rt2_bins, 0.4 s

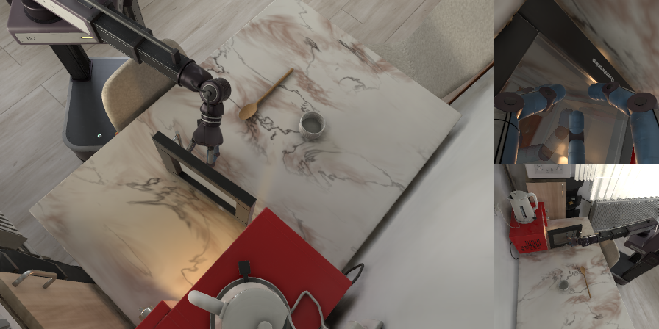R 636 509 896, 68 -20 -71, 28 96 0, 30, tips 0 -23 147, 20 11 147, -20 11 147. Camera 1022 580 1957, -35 6 -93, 5 100 4

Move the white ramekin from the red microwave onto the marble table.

0 164 105 128 128 128 168 201 128 128 128 128 128 128 128 128 128
